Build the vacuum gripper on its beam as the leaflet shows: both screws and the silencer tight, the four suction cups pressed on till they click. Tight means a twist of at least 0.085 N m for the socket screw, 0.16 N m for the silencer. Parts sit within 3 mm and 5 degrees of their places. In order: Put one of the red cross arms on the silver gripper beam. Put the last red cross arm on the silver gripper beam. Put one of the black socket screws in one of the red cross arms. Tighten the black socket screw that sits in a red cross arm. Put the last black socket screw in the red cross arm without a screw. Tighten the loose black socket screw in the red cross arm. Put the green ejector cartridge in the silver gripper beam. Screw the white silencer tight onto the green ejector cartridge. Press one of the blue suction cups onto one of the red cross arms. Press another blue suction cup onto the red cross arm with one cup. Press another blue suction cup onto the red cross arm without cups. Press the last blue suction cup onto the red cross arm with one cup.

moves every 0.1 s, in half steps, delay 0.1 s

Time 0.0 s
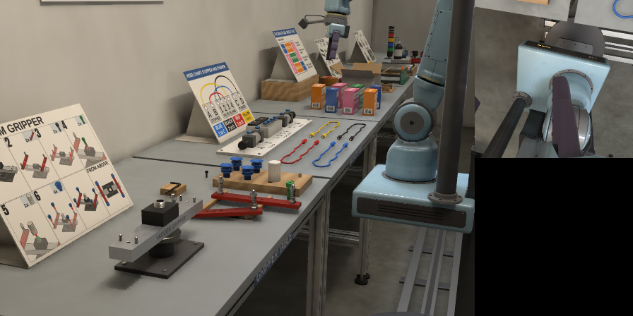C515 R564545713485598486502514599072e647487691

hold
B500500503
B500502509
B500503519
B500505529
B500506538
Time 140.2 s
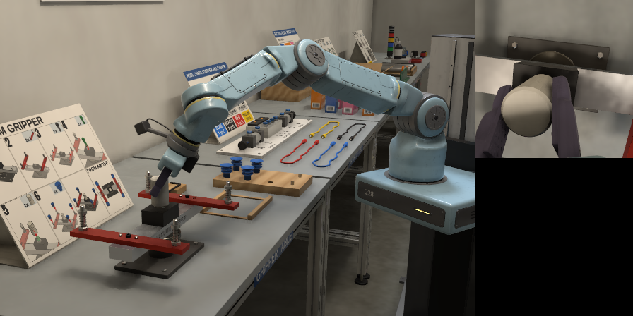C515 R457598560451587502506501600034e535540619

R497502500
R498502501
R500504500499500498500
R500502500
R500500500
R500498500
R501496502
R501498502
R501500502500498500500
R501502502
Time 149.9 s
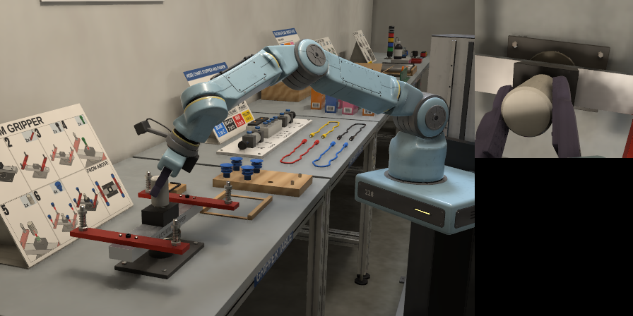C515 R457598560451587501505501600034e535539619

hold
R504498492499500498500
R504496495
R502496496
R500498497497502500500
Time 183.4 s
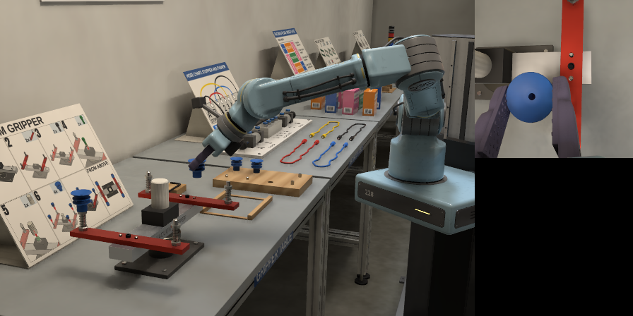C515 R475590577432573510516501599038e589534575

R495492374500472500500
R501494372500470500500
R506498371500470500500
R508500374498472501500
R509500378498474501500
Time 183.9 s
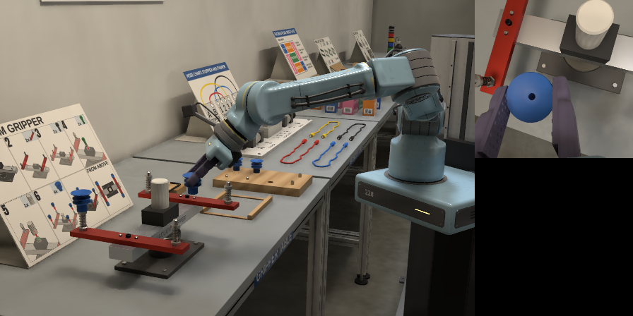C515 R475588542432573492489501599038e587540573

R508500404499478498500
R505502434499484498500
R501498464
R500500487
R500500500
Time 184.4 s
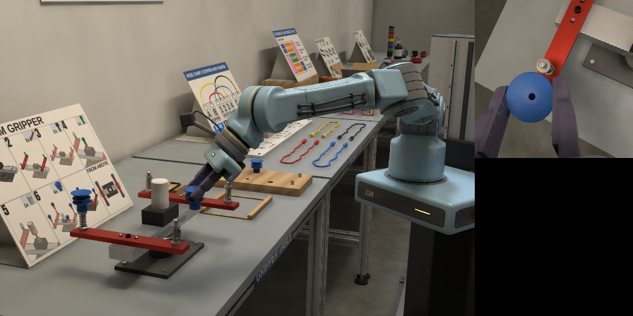C515 R477588522434573482475502597038e581547573

hold
R497500500
R482502496
R462508493
R458514494
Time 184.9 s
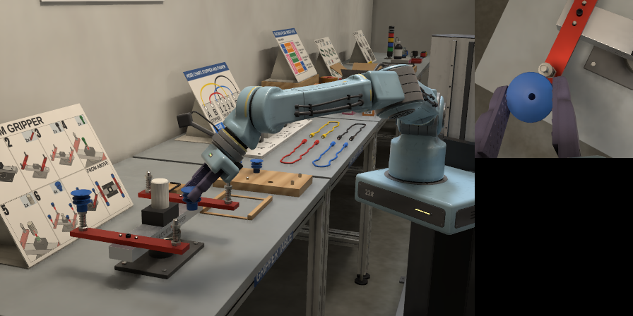C515 R474588522434573482475502597038e579548574

R468518494500498500500
R482514496
R492512499
hold
hold
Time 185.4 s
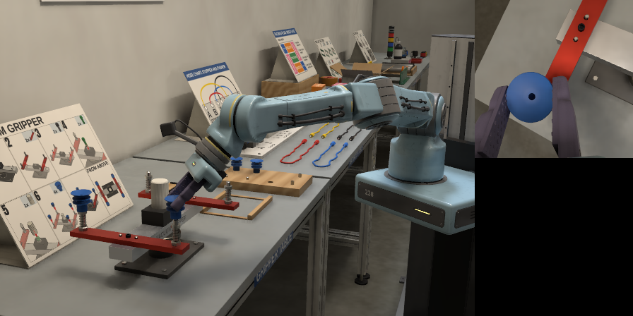C515 R468592521434573481475502597038e569555577

hold
R500500500
R498502501
R498504501
R498504501500502500500
R500506500
R500508500
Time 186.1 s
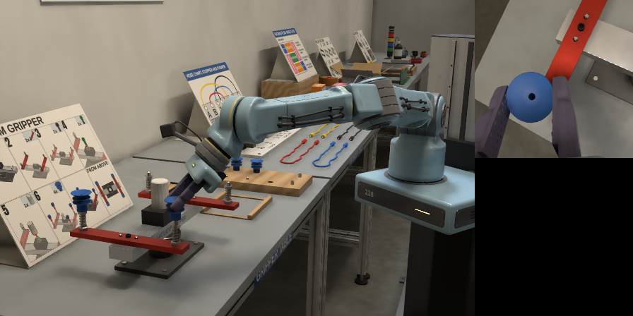C515 R468593521434573482475502597038e569556577

R500510500
R500512500
R500510500
R500510500
R500508500
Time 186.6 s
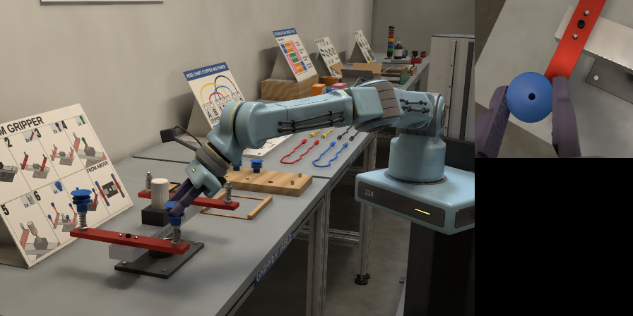C515 R468595521434573482475502597038e569557577

R500500500
hold
hold
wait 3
R500500500497500500515
R498500501498500501510
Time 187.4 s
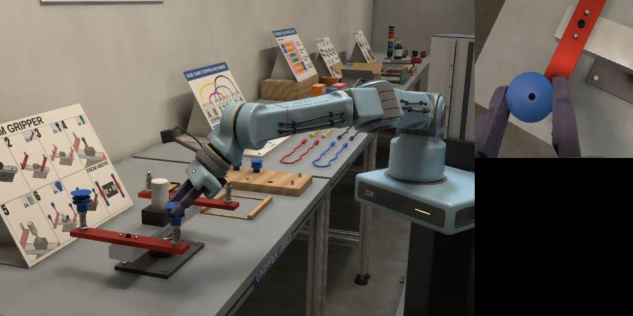C515 R468595521433572482475501597038e569557576

hold
R500500500499500498500
hold
hold
R501500502
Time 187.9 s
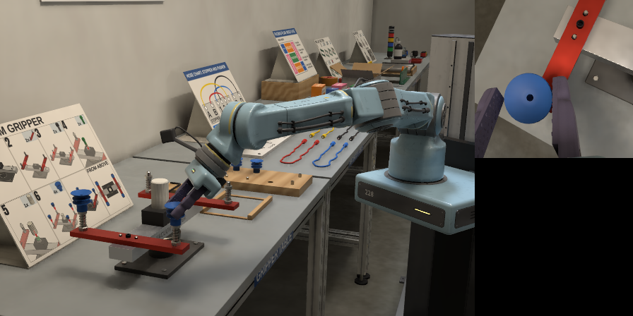C515 R468595521434572482476502597048e569557576

hold
hold
hold
R507474502
R514452509500500500506
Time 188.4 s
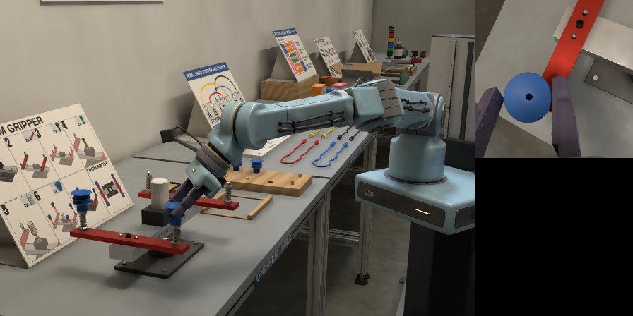C515 R468595522434573482476502597048e570555576

R514450532499504498500
R504468559498510494500
R491486592497516490500
R484498619496520488500
R483504630496522488500
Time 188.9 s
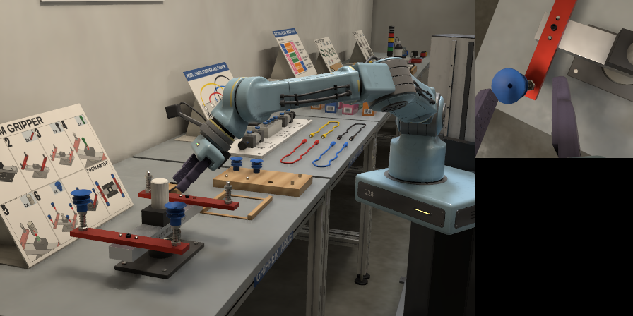C515 R469586534435575485482505598054e576544577

R487504630496522488500
R490506630499524488500
R492508633499524488500
R498510631497524490500
R504512632498524491500
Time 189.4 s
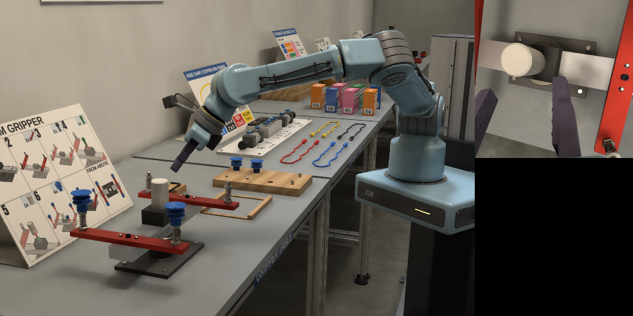C515 R466588573443582496506509599054e575529584

R510514630498524491500
R514516629498524491500
R517516627498524491500
R520518627500526493500
R523518630502526493500
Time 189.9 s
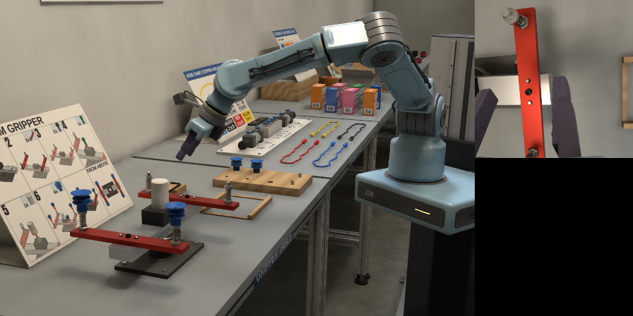C515 R469591605449586506527509596054e572522590

R523518628502524493500
R523518625501524494500
R523518628501526494500
R524518629501526494500
R524520629502526496500
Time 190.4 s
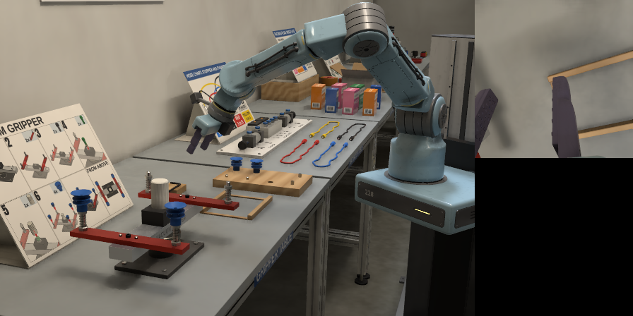C515 R476597644458589519551506586054e563518601

R528520624503524498500
R531522622503524498500
R537524622503526498500
R543528620503526498500
R549530616504524499500
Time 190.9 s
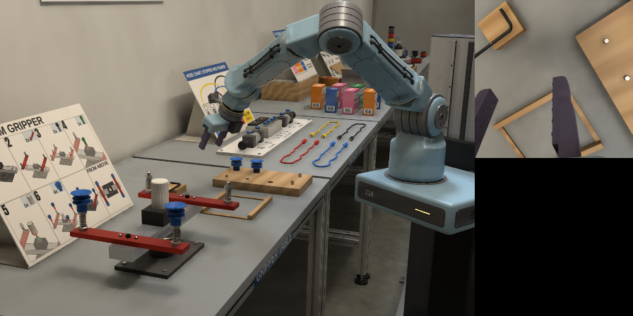C515 R485603679466589530571503571054e551518614

R551532614504524499500
R553532610506524501500e459508556
R552530603506522501500e462510556
R545524584504518502500e470508550
R529516556501512502500e479508536
